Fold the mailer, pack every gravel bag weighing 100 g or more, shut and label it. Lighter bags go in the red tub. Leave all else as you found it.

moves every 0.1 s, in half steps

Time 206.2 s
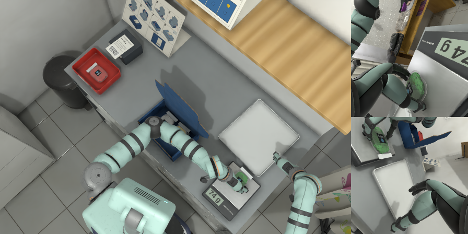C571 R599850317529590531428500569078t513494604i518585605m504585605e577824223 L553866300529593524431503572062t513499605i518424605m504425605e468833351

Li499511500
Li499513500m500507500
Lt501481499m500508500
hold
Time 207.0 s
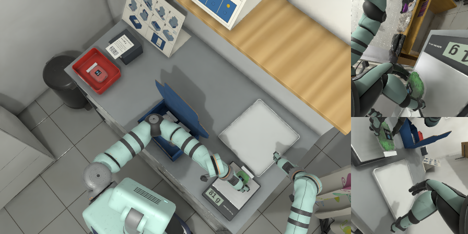C571 R599850317529591531428500569078t513494604i518585605m504585605e577824223 L553857301529593524431503572060t513497605i518424606m504425605e468827352

L445422537493498496500
L425452553490496498500
L413480563488496499500
L408492566486496497500e395524551
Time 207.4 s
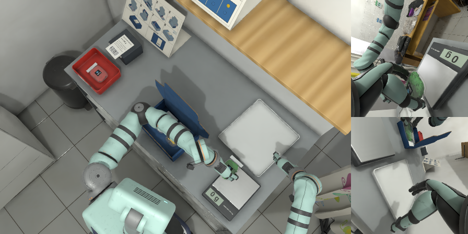C571 R599850317529590531428500569078t513494604i518585605m504585605e577824223 L538846311531593518430509570060t513497605i518424606m504425605e453823364

L408494566486496497500
L408496566488496499500
L408496566488496499500t499481499
L408496566488496497500
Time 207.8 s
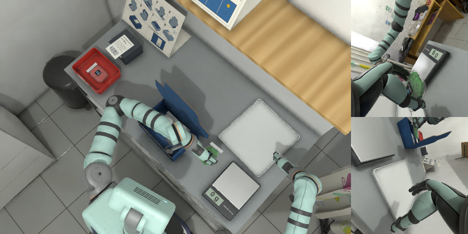C571 R599850317529590531428500569078t513494604i518585605m504585605e577824223 L519845325533594510428518567060t513497605i518424606m504425605e427826372

L406496564486496497500
L406496566486496499500
L408498566488496499500
L410498566490494498500
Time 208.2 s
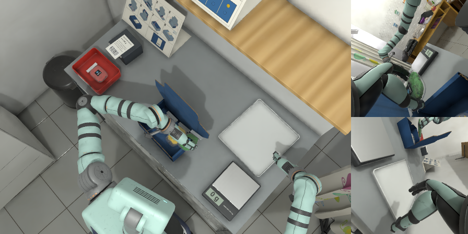C571 R599850317529590531428500569078t513494604i518585605m504585605e577824223 L499844340535594502427526563060t512497605i518424606m504425605e398824370

L410498566490490500500e389480464
L411498569492486500500
L411500571493482503500
L411500569497478505500
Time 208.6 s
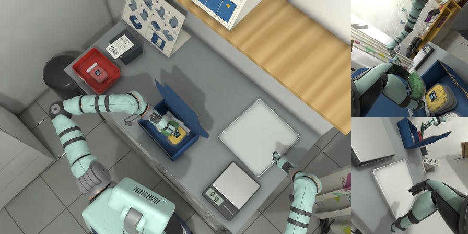C571 R599850317529591531428500569078t513494604i518585605m504585605e577824223 L479844355536593499421531553060t512497605i518424606m504425605e375816361

Re499500506 L414500567499474506500e433476451
Re499500506 L418502566500468508500e442512455
Re499502506 L420504569504464509500e450522456
L422502567506464511500
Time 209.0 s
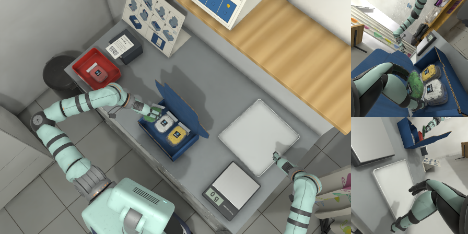C571 R599850317529590531428500569078t513494604i518585605m504585605e577824224 L462845370531595507410527534060t512497605i518424606m504425605e361816350

L425502564506462511500
L429502562506462511500
L430502560506462511500
L429502562506462511500
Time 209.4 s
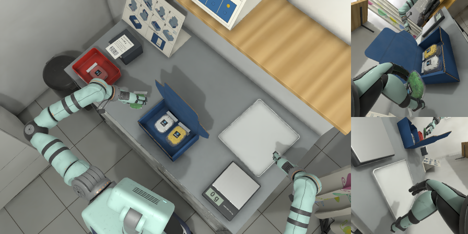C571 R599850317529590531428500569078t513494604i518585605m504585605e577824224 L446846385520596518402519508060t512497605i518424606m504425605e354820342

L431502563506462511500
L431502563506462511500
L429502562506460511500
L429502562506460510500
